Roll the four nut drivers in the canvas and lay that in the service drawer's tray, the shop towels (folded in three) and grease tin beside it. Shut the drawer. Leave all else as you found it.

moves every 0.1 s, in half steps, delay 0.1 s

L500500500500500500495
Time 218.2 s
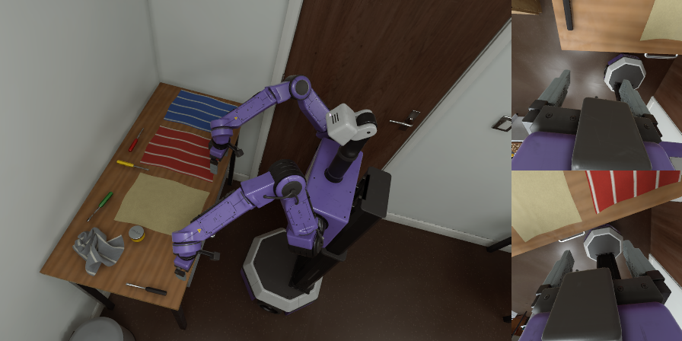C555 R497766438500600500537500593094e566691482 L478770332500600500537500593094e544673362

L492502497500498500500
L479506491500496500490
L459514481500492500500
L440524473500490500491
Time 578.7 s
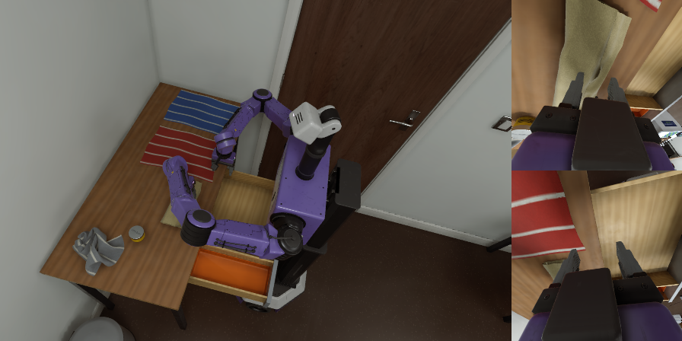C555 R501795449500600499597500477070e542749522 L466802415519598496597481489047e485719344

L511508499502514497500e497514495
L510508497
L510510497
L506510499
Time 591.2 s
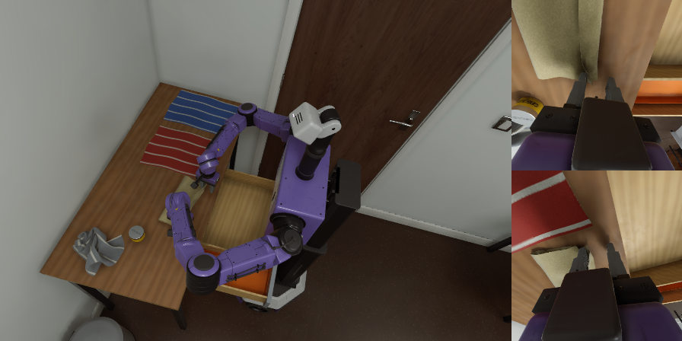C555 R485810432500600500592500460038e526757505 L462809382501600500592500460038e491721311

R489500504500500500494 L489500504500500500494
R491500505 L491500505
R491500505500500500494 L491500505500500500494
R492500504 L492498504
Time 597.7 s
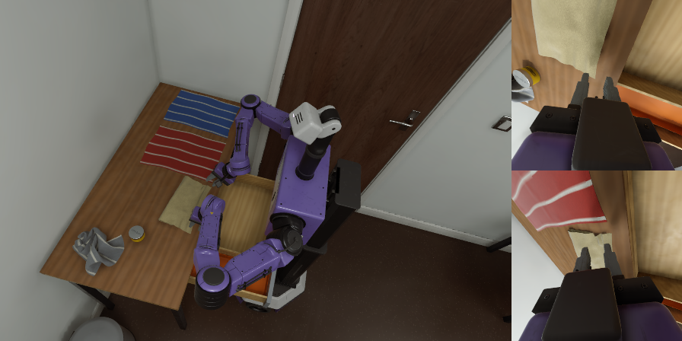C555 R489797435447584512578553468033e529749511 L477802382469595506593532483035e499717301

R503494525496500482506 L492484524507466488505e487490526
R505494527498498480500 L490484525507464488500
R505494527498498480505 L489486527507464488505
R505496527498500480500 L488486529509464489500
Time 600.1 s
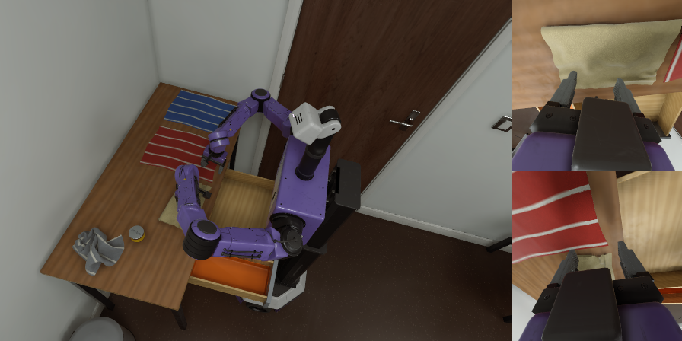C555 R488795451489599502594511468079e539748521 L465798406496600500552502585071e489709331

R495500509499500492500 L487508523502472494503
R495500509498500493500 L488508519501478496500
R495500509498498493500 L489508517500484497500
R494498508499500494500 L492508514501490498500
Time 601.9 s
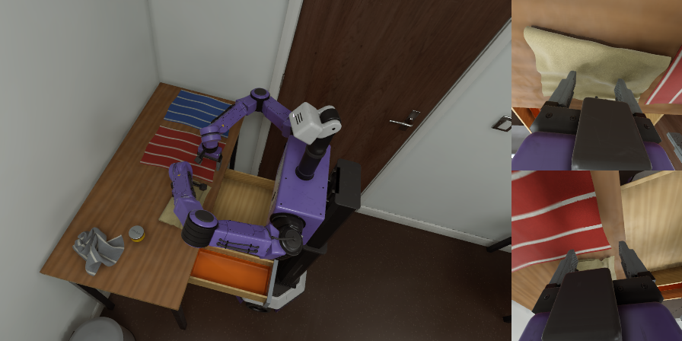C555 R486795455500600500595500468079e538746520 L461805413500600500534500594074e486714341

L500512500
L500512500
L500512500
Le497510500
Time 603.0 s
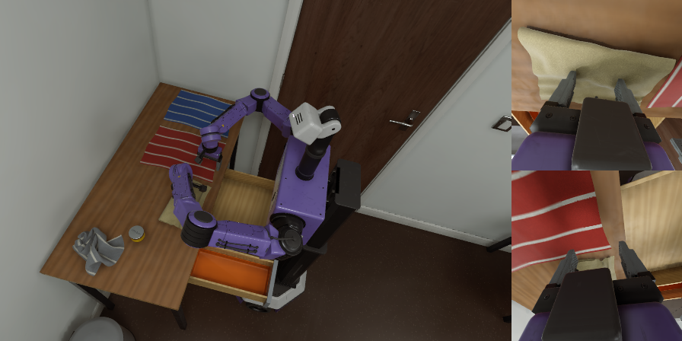C555 R486795455500600500595500468079e538746520 L461808413500600500534500594074e486716342

L500504500
L499504502
L493504502
L488504503
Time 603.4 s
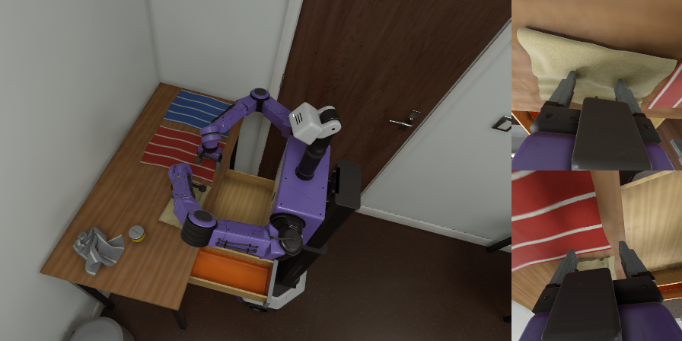C555 R486795455500600500595500468079e538746520 L461808413500600500534500594074e486716342

L483504502
L483504502
L483504502
L482504504
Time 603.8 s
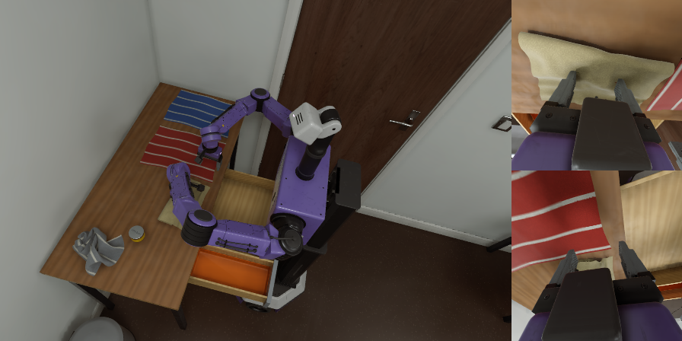C555 R486795455500600500595501468079e538746520 L458808414500600500534500594074e485717343

L482504504
L480504502
L480504502
L480502502
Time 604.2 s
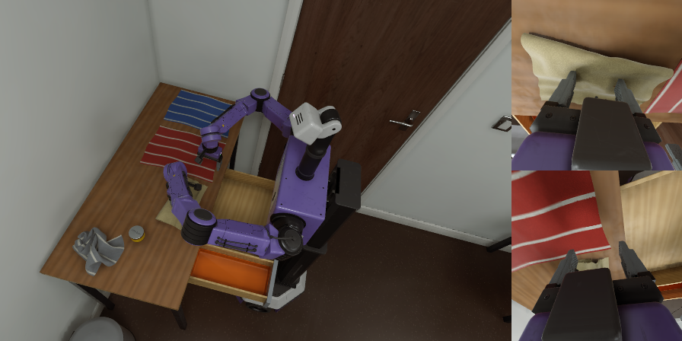C555 R486795455499600500595501468079e538746520 L455808415501600500534500594074e485718345

L482504504
L482504504
L482504504
L482504504
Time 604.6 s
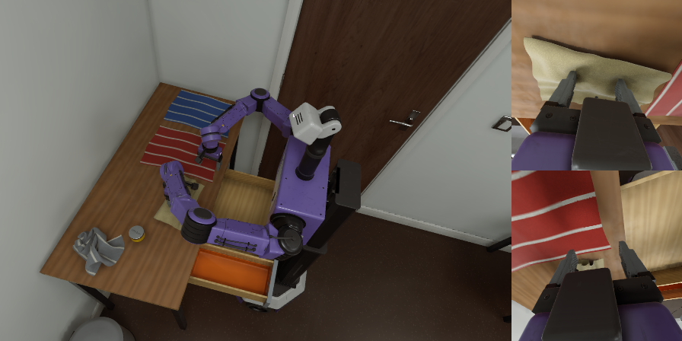C555 R486795455500600500595501468079e538746520 L452808415500600500534500594074e485719346

L482502504
L480504502
L480504502
L480504502
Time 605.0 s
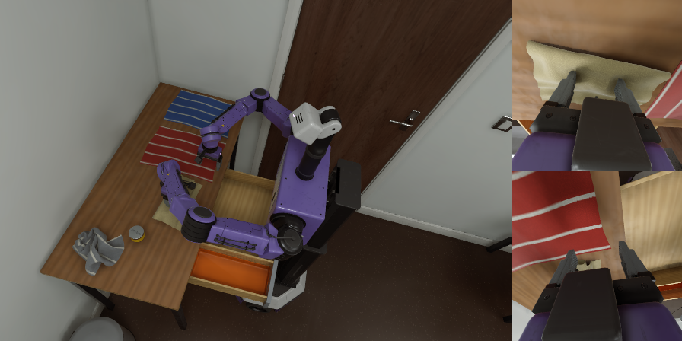C555 R486795455500600500595501468079e538746520 L449808416500600500534500594074e485721348

L482504504
L482504504
L482504504
L482504504
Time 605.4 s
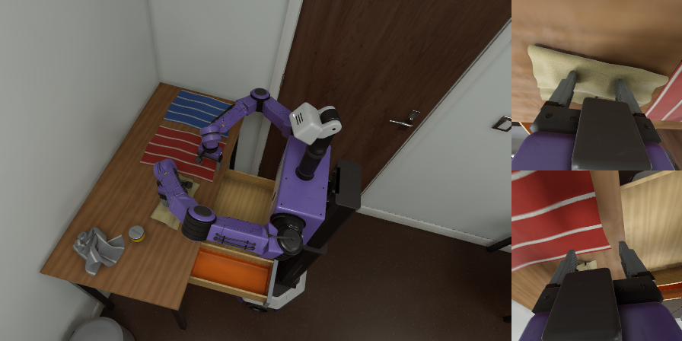C555 R486795455499600500595501468079e538746520 L446808417500600500534500594074e484722349

L482504504
L482504501
L480504502
L480504502
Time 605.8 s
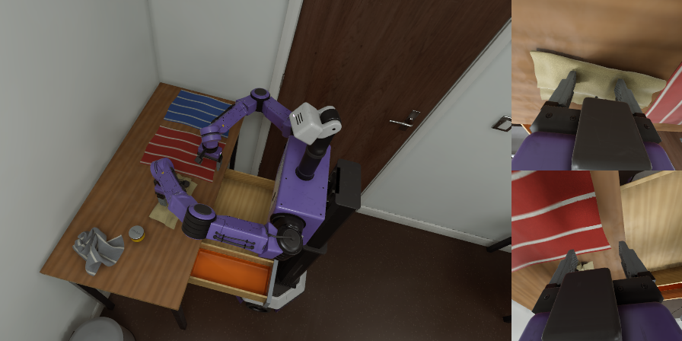C555 R486795455500600500595501468079e538746520 L443808417500600499534501594074e484723351

L482504504
L483504502
L489504501
hold
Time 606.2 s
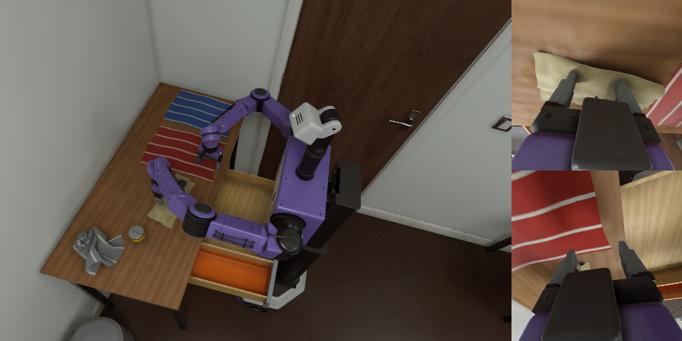C555 R486795455499600500595501468079e538746520 L440808418500600499534501594074e484725353

L497504500
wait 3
L500496500502500501500
L500488500
L503482500
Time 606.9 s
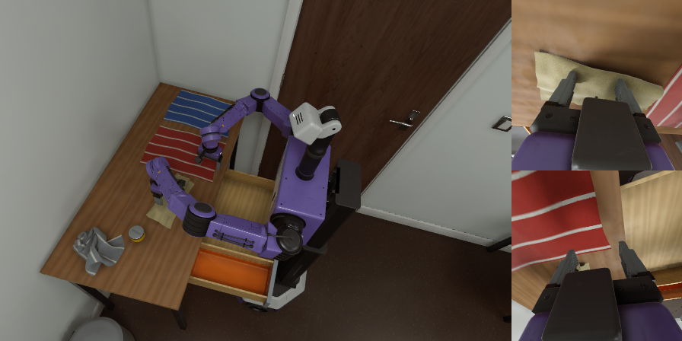C555 R486795455500600500595501468079e538746520 L439808418500600499534501594074e484725354

L508478499503502500500
L518480496503504500500
L529486495502506501500
L535494494500506500500
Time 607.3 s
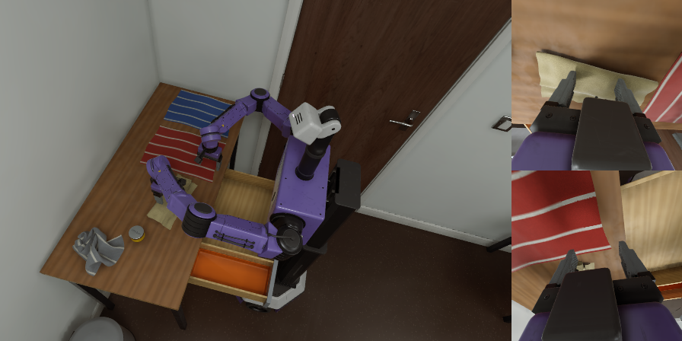C555 R486795455500600500595500468079e538746520 L440805418500600501535499594074e485722351

L538500494
L531506496
L525512497e499500489
L516516500
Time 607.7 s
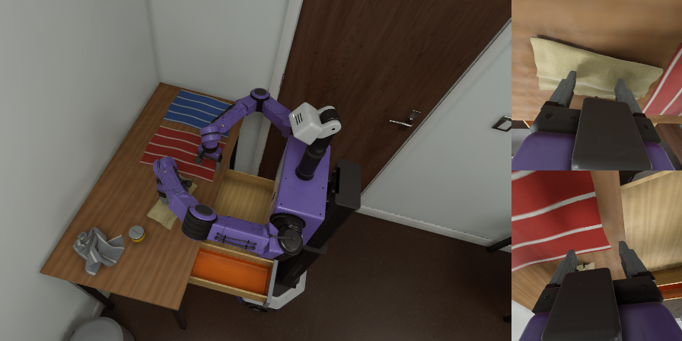C555 R486795455500600500595500468079e538746520 L447804417499600501537499593074e485718348

L508516499
L503514500
L500510500
L500506500
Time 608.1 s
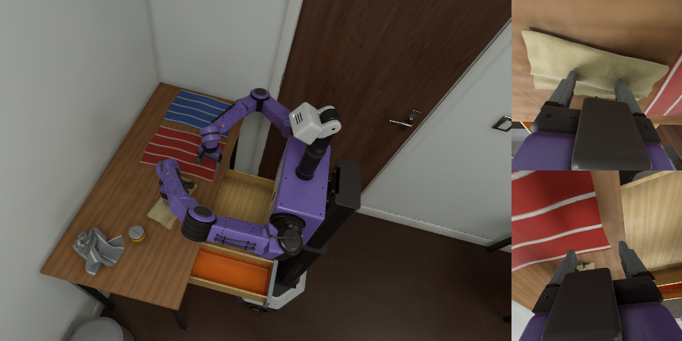C555 R486795455500600500595500468079e538746520 L449807417500600501537499593074e485720348

hold
hold
L500500500
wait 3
L500502500
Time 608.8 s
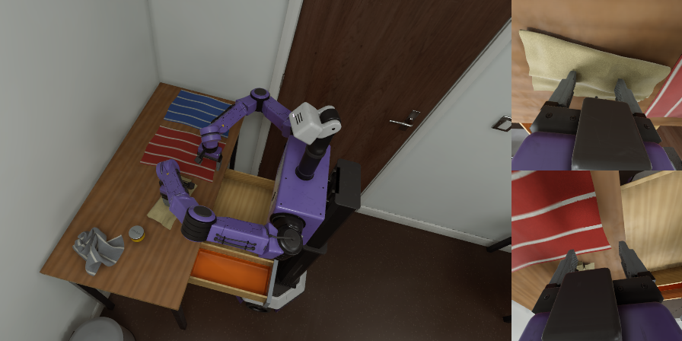C555 R486795455500600500595500468079e538746520 L448808417500600501537499593074e485720348

L500504500
hold
L500504500
hold
L494504501
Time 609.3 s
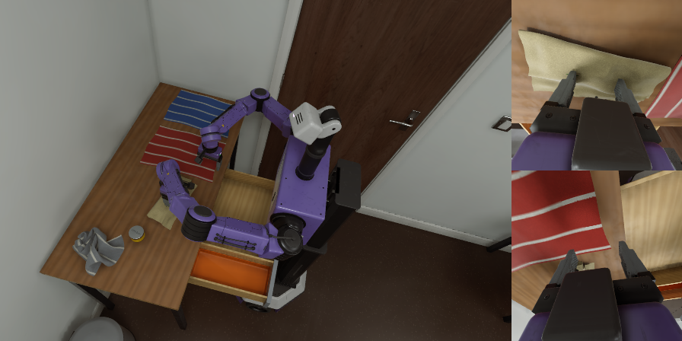C555 R486795455500600500595501468079e538746520 L448808417500600501537500593074e485720348

L487504500500498500500
L483504499500496500500
L480504500
L480504500500496500500
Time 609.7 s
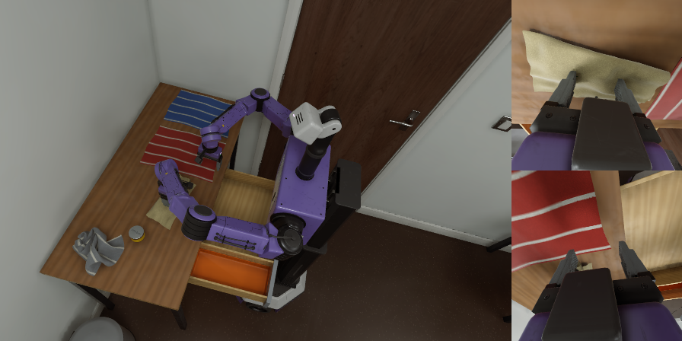C555 R486795455500600500595501468079e538746520 L446808417499600500536500593074e485721349

L480504500500496500500
L480504500
L480504500500496500500
L480504500
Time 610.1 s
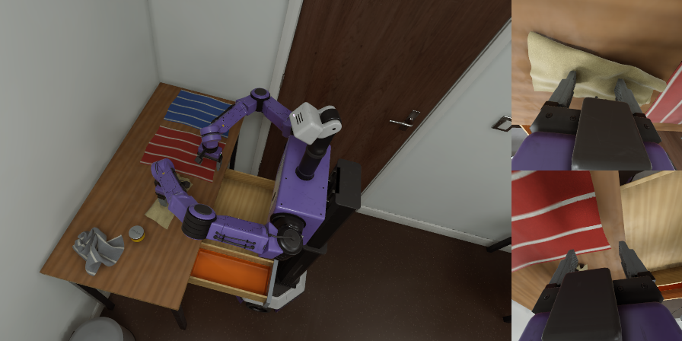C555 R486795455499600500595501468079e538746520 L443808417500600500534500594074e484722350

L480504500500496500500
L480504500
L480504500500496500500
L480504500
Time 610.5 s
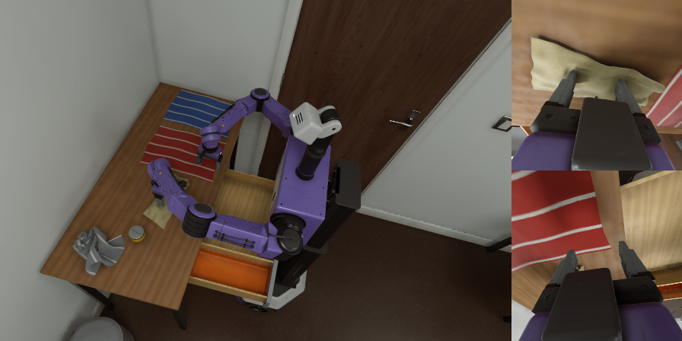C555 R486795455500600500595501468079e538746520 L440808417500600500532500595074e484723352

L480504500502496501500
L480504500
L478504498500496500500
L480504500
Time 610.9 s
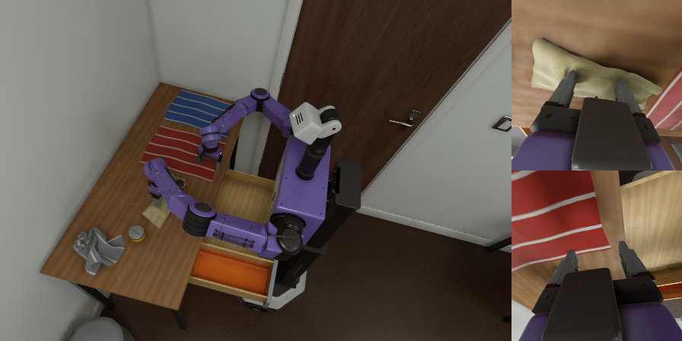C555 R486795455499600500595501468079e538746520 L437808417499600501529500596074e484725354

L480504500500496500500
L480504500
L478504498502496501500
L477504500
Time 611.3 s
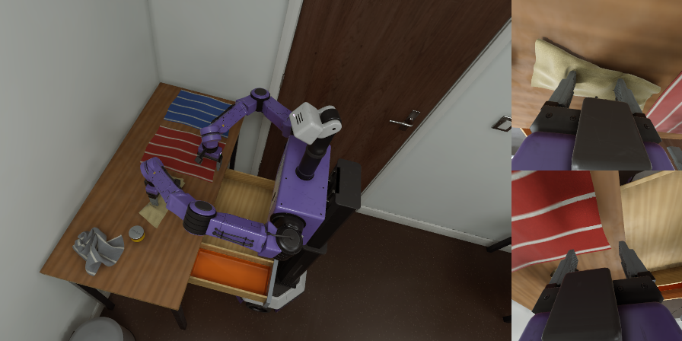C555 R486795455499600500595501468079e538746520 L433808417500600500527500596074e484727356

L480504500500496500500
hold
hold
hold
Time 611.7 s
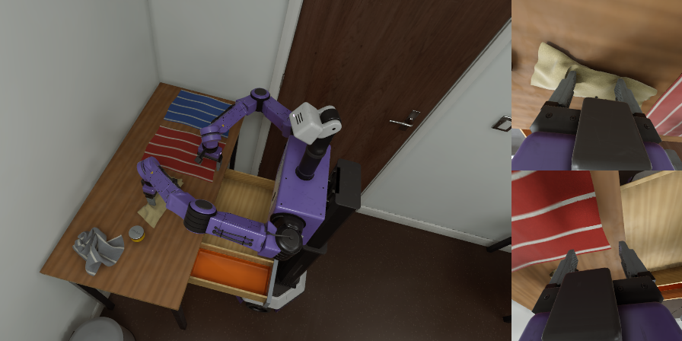C555 R486795455500600500595501468079e538746520 L431808417500600500525500597074e485728358

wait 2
L497502500
R497500500498500499500 L497498500
R496500499 L498494499
R493500499 L498488499
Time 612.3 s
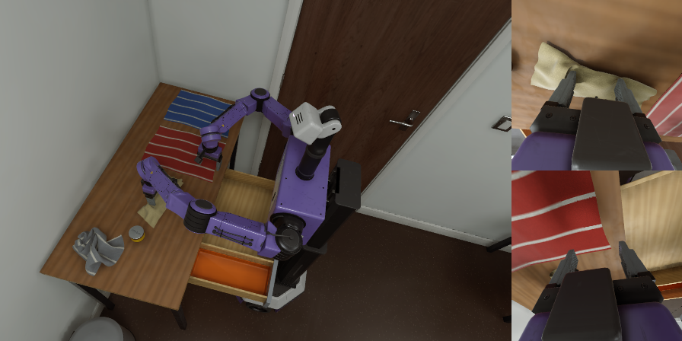C555 R486795455500600500595500468079e538746520 L430808417500600500525500597074e485728358

R492500497500500500503 L501484498
R490500497 L501482498
R488500496 L501482498
R487500497 L500482500501500498500
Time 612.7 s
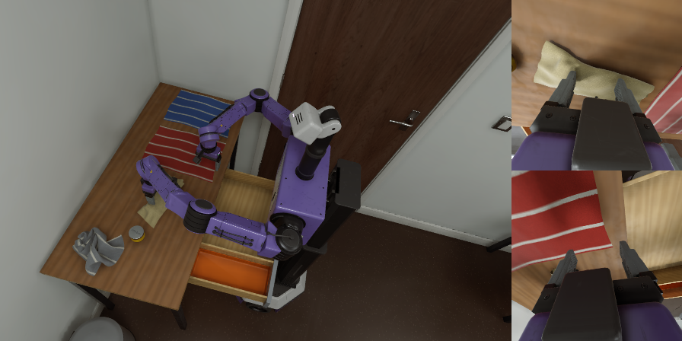C555 R484795455500600500595500468082e537746519 L430805417500600500525500597074e485727357

R485500496 L500482500501502498500
R482500496 L501484498
R482500496500500500503 L502486497500506500500
R481500495 L503488492500512500500
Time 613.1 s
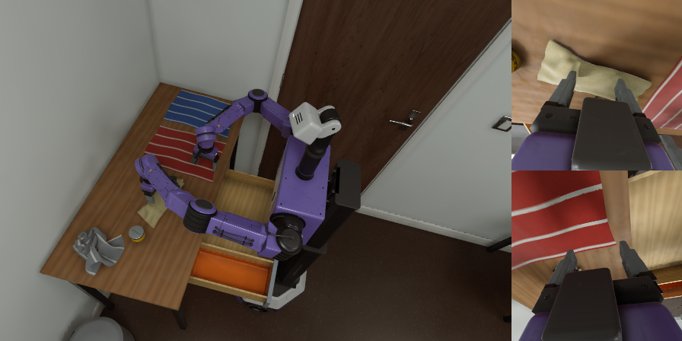C555 R481795454500600500595500468082e536746518 L430802417500600501526499597074e485725357

R479502494 L501488488500520500503
R477502494 L500488484500526500500
R474500495 L498490483500530500500
R472500493e484504485 L498490480500536500500
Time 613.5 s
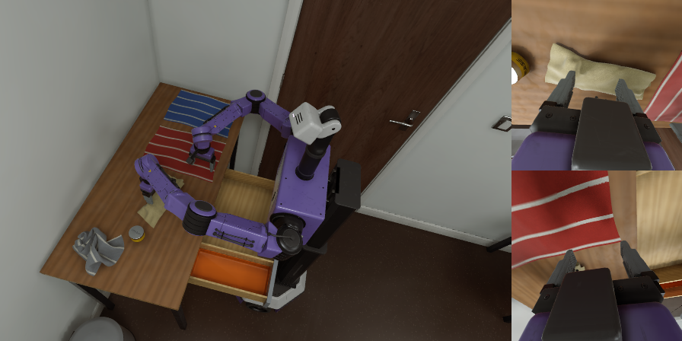C555 R477796453500600500595499468085e533746516 L431800415500600501538499592077e485724354

R472500493500502500503e482508481 L497492478500540500505
R473502492 L498492476500544500500e495504471
R473500492 L498492476500544500500e497502472
R473500492 L498494476500544500500e497506472
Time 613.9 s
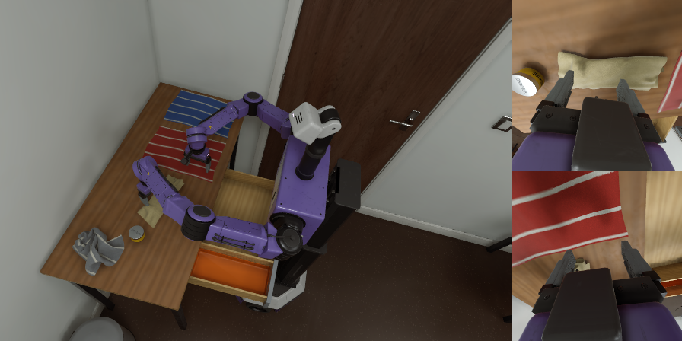C555 R472796452501600500594499467088e530747513 L430799411500600501560499580082e484723350

R472500493 L497494475500544500503
R472500493 L497496478500542500500
R472502493500502500503 L496498479499540502500
R473502492 L496500482499536502500
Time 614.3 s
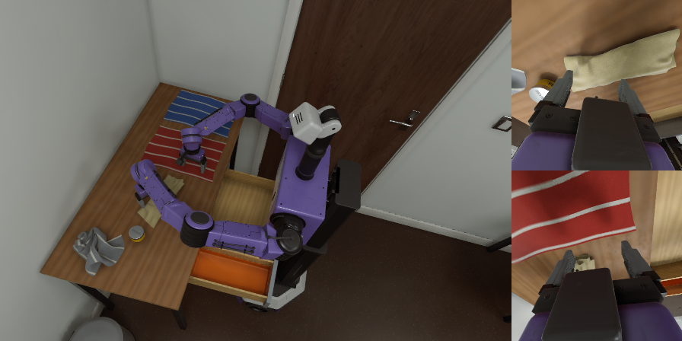C555 R467796451501600500594499467089e527747510 L430798407500600501580499560085e484724345

R476502492 L496500482500534500500
R476502492 L498500483500532500500
R476502492 L498500483500532500504
R476502492 L497500485500532500500
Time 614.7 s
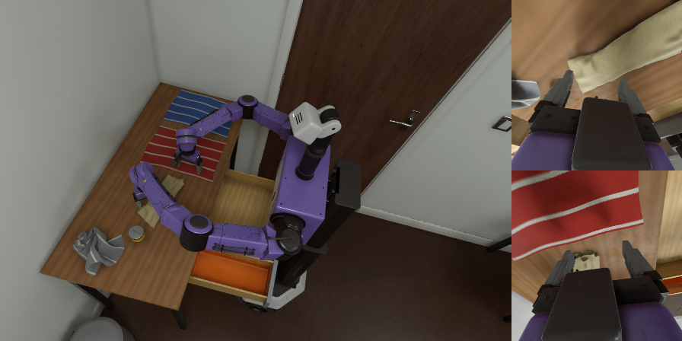C555 R462796449501600500594499466091e524746506 L429798403500600501591500541086e483724342

R476502492500502503500 L495500483500532500500e498510486
R476504492 L495500483500532500500e499514482
R476504492 L495502483500532500500
R476504492500502500500 L497502485500532500500
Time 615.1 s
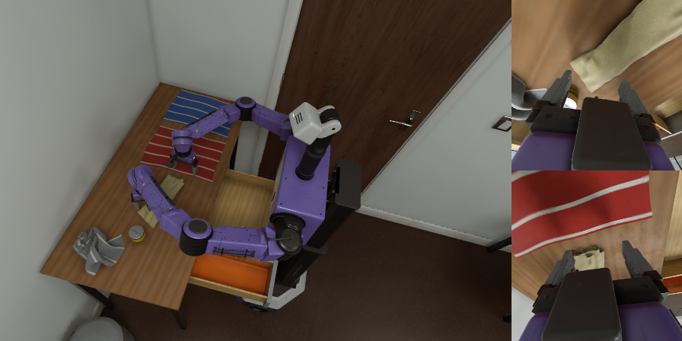C555 R458797448500600500594500465091e522746503 L428798400500600501598500522089e483726339

R476504492500502500503 L497502485500532500503
R476504492 L497502485500532500500
R476504492 L497502485500532500500
R476504492 L495504486500532500500
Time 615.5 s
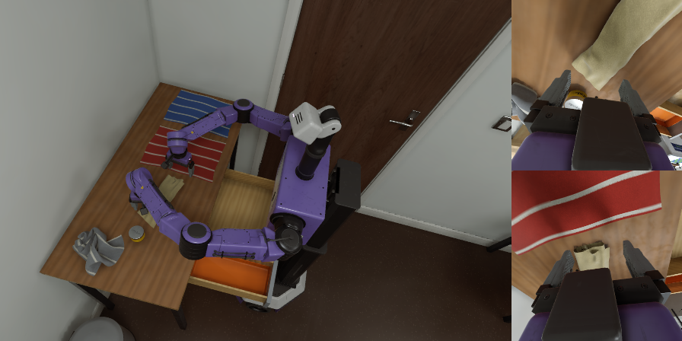C555 R454798446501600500594499465094e519746499 L427798398500600501600500501092e483727337

R477504490500502500500 L494504485499532502500
R479506491 L494504485499532502500
R479506491 L494506485500530500500
R481506492 L495506486500528500500
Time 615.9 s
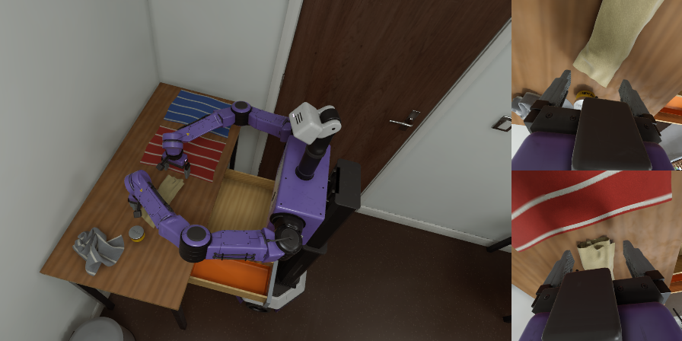C555 R450799444501600500593499464094e517746495 L426799395500600501598500481092e483728335

R483504492 L496506489500524500500e500514490
R485502493 L499504492500520500500
R489502494 L498504493500516500500
R492502497 L498502496500510500500
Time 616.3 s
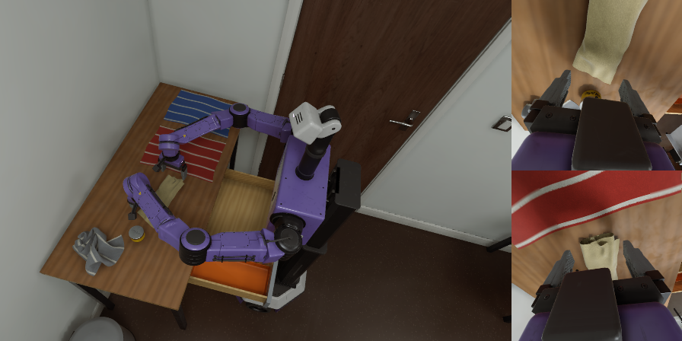C555 R446799443501600500593499464094e515746491 L426800393500600501594500467092e483730333

R495502496 L500502497500506500500
R498500499500502500500
R500500500
hold
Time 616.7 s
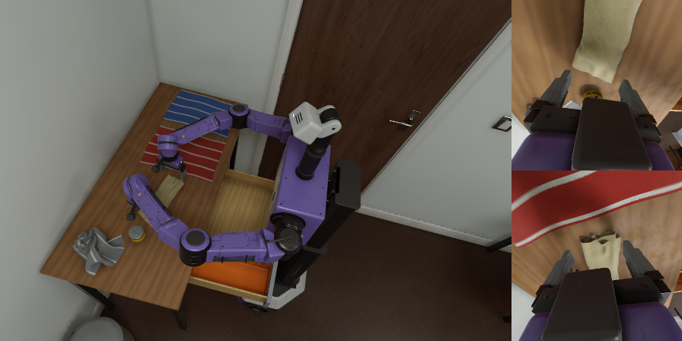C555 R446800443501600500593499463094e515746490 L426800392500600501593500463092e483731333

hold
R500502500 L499502502500502500500
R498506499500502500500 L498504503500504500500
R500510497500504503500 L496508505500506500500
R500514497500506503500 L493510505499506502500
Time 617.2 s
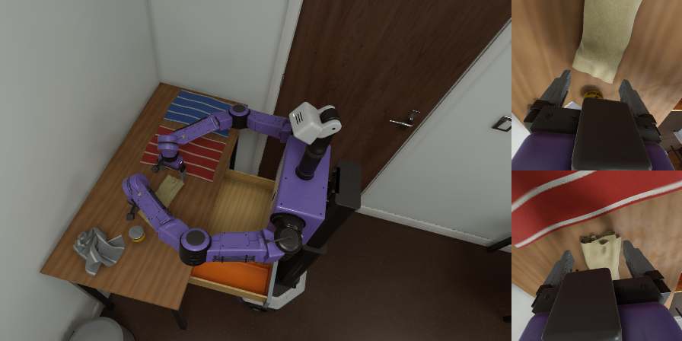C555 R445800442501600500593499462094e515746490 L425801393500600501592500462092e483731333

R502514497500506500500 L493512505499506502500
R502514497500506500500 L496512505
R502512497500506500500 L498512506500506500500
R501512498 L496512505
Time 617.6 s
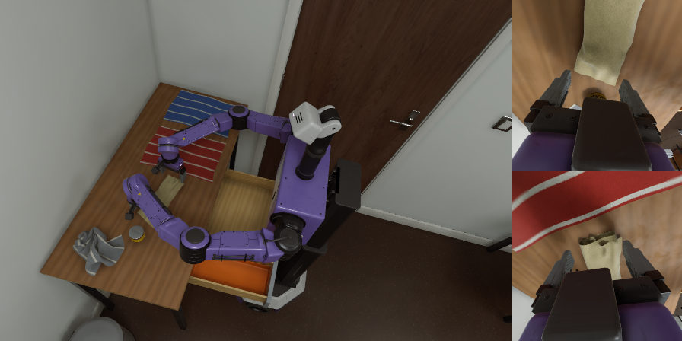C555 R446803442500600500591500459094e515748489 L424803394500600500591500458092e483732335

R500512500500504500500 L498512503
R500514500 L499512502
R500514500 L500512500
R501514498 L500512500
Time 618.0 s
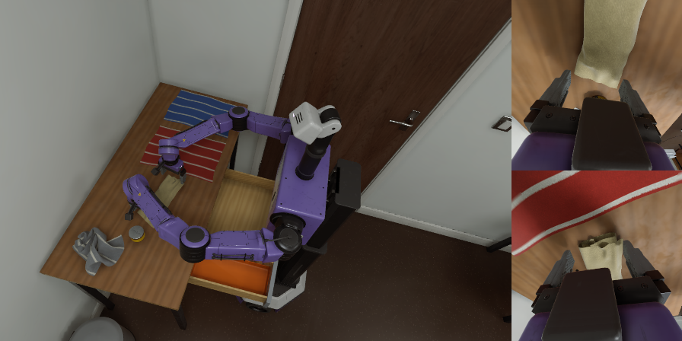C555 R446805442500600500590500457094e515749489 L424805394500600500590500457092e483734336

R500514500 L500512500
R500514500 L502512501
R500514500 L500512500
R500512500 L500514500
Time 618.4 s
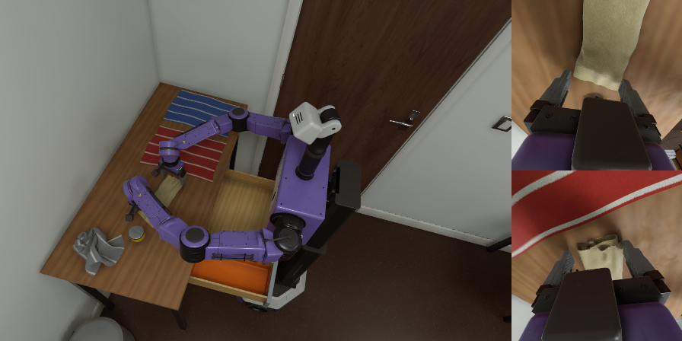C555 R446808442500600500590500457094e515750489 L424808394500600500590500457092e483735337

R500512500 L500514500
R500512500 L500514500
R501514498 L500512500
R500512500 L500510500
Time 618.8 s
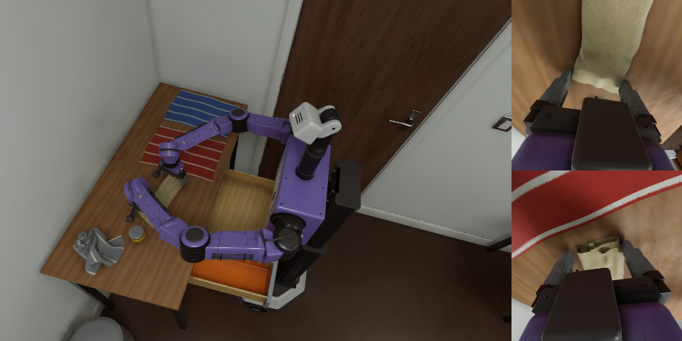C555 R446810442500600500590500457094e515751489 L424810394500600500590500457092e483736337

R500510500 L502508501
R500506500 L502506501
hold
L500502500
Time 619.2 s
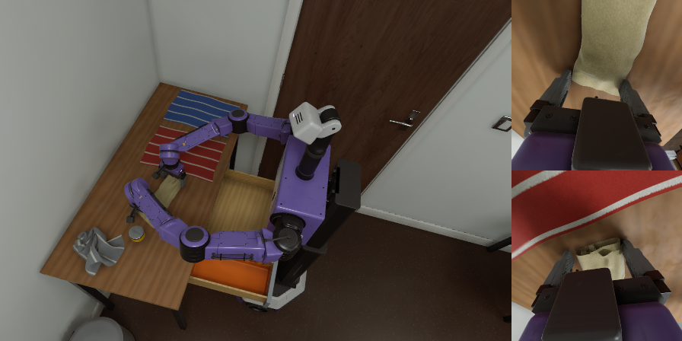C555 R446812442500600500590500457094e515752488 L424812394500600500590500457092e482736338

hold
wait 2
R500500500500500500491 L500500500500502500493
hold
hold
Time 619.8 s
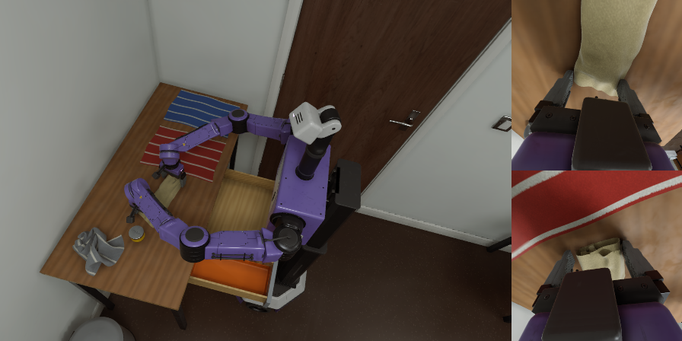C555 R446812442500600500590500457084e515752488 L424812394500600500590500456085e482737338

hold
R500498500502500501490 L500500500500500500490
hold
hold
